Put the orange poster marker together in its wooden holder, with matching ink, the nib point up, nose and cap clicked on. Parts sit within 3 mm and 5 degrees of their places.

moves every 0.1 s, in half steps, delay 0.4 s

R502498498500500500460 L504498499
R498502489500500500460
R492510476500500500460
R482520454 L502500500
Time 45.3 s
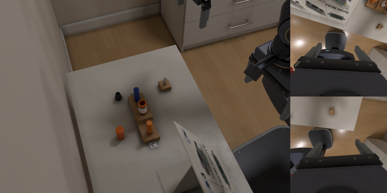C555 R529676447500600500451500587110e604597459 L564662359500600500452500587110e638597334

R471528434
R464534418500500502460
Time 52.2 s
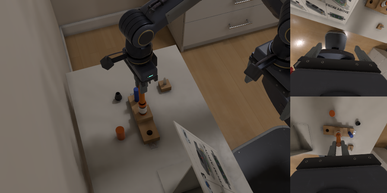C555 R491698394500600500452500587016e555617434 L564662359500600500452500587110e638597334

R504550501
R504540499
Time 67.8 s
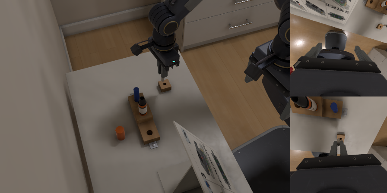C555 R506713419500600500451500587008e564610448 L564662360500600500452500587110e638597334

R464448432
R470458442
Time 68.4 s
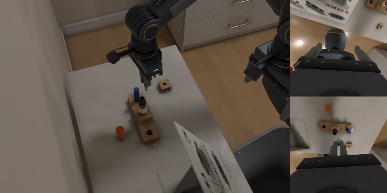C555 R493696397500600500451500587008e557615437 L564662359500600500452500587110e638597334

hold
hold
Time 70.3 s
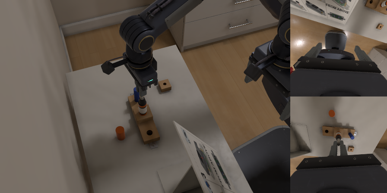C555 R491702394500600500451500587008e553617435 L564662359500600500452500587110e638597334

R502510500
R502510500
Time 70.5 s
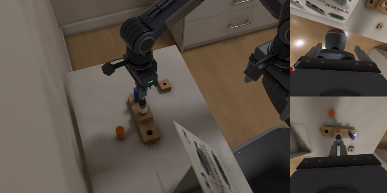C555 R491703394500600500451500587008e553618435 L564662359500600500452500587110e638597334

R502510498
R504510499
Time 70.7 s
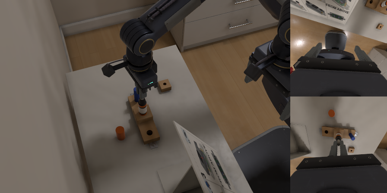C555 R491704394500600500451500587008e553618434 L564662359500600500452500587110e638597334

R502510500
hold
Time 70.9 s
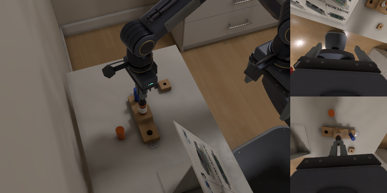C555 R491706394500600500451500587008e552619434 L564662359500600500452500587110e638597334

hold
hold
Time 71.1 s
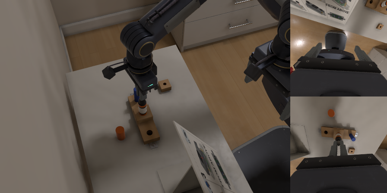C555 R491707394500600500451500587008e552619434 L564662359500600500452500587110e638597334

R502498498500500502514
hold
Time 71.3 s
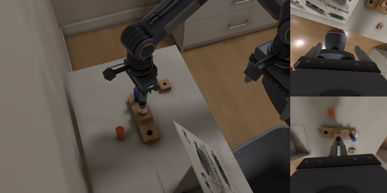C555 R491708394500600500451500587008e552619434 L564662359500600500452500587110e638597334

hold
hold
hold
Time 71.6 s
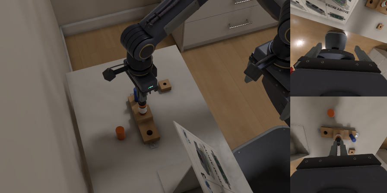C555 R491708394500600500451500587008e552619434 L564662359500600500452500587110e638597334

hold
R504482501
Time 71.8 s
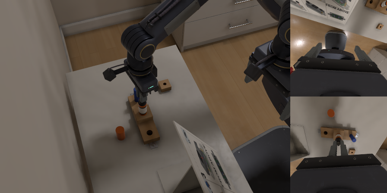C555 R491708394499600500451500587022e552619434 L564662359500600500452500587110e638597334

R502468498500500500531
R499460496
R494466491
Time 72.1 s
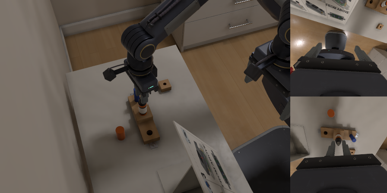C555 R491708394499600500451500587022e552619434 L564662359500600500452500587110e638597334

R481490480
R469518468
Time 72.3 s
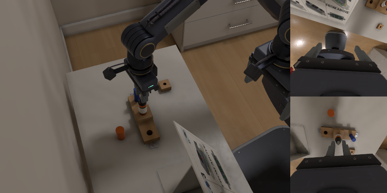C555 R491705394499600500451500587022e553618435 L564662359500600500452500587110e638597334

R455544457500500498500
R448554450
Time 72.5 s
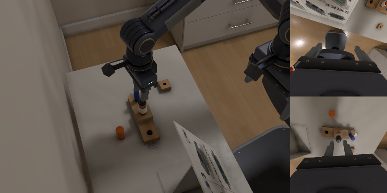C555 R490702393499600500451500587045e553618434 L564662359500600500452500587110e638597334

R447562448
R452558453
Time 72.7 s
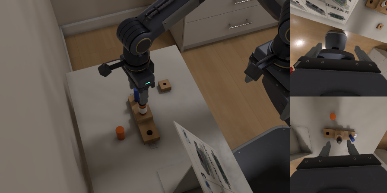C555 R487703390499600500451500587053e550621431 L564662359500600500452500587110e638597334

R467552468
R483542483
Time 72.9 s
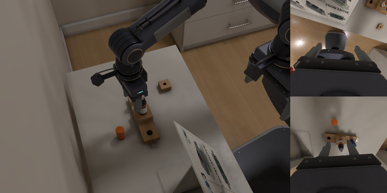C555 R481709385500600500451500587053e545628426 L564662359500600500452500587110e638597334

R495528495500502502500
R500516500
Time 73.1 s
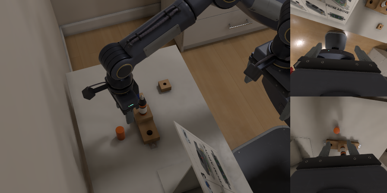C555 R476715380501600500451500587053e541636420 L564662359500600500452500587110e638597334

R502506500
hold
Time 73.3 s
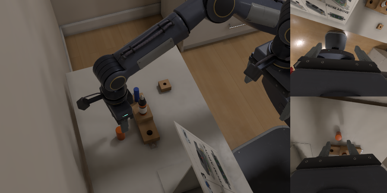C555 R474720378500600500451500587053e539641417 L564662359500600500452500587110e638597334

hold
R502498500
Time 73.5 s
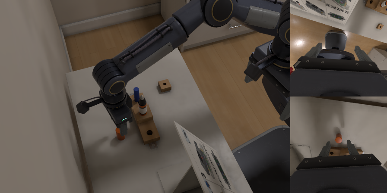C555 R474722378500600500452500588053e538642417 L564662359500600500452500587110e638597334

hold
hold
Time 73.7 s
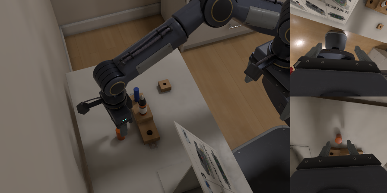C555 R474722378500600500452500588053e538642417 L564662359500600500452500587110e638597334

hold
R502512500
R502526500500500500484
R502538500
R502540498
R504536499
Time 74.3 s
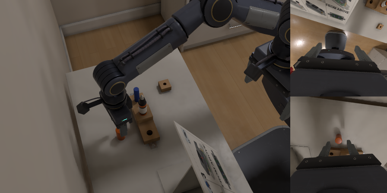C555 R473723378500600500452500588053e538642417 L564662359500600500452500587110e638597334

R502522500
R502512500
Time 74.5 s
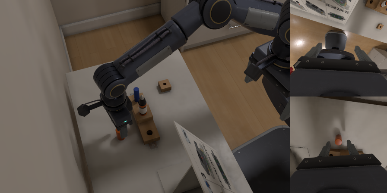C555 R473727378500600500452500588053e537644417 L564662359500600500452500587110e638597334

hold
hold
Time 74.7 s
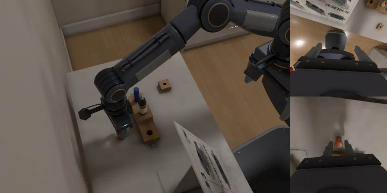C555 R473731378500600500452500588037e537646416 L564662359500600500452500587110e638597334

R504496501500500500472
hold
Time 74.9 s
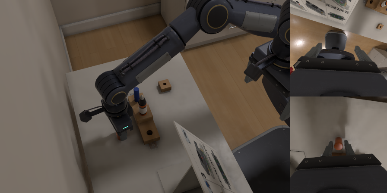C555 R473733378500600500452500588037e536647416 L564662359500600500452500587110e638597334

hold
R502498498
hold
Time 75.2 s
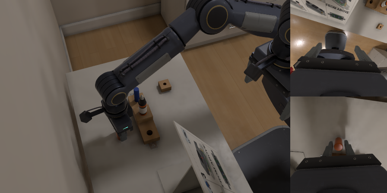C555 R473733378500600500452500588037e536647416 L564662359500600500452500587110e638597334

hold
hold
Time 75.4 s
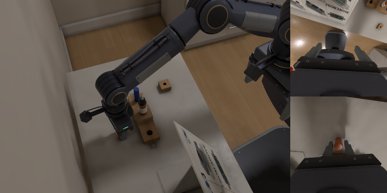C555 R474733378500600500452500588026e536647416 L564662359500600500452500587110e638597334

hold
R502480500
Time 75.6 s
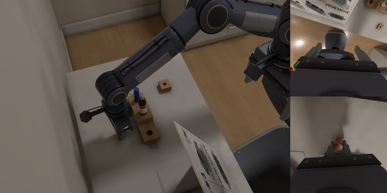C555 R474733378500600500452500588025e536647416 L564662359500600500452500587110e638597334

R504456503
R509426506
R516410511
R527402521
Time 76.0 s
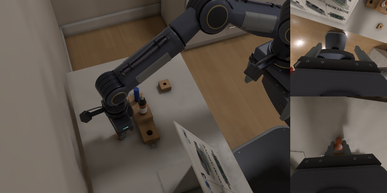C555 R474732378500600500452500588025e536646416 L564662359500600500452500587110e638597334

R537404531
R547408541e540430548
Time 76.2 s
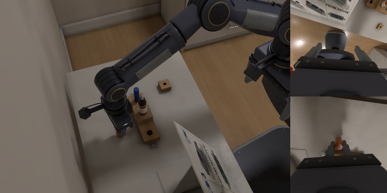C555 R474725378500600500452500588025e538642418 L564662359500600500452500587110e638597334

R555414547e545432553
R554428548e546440549
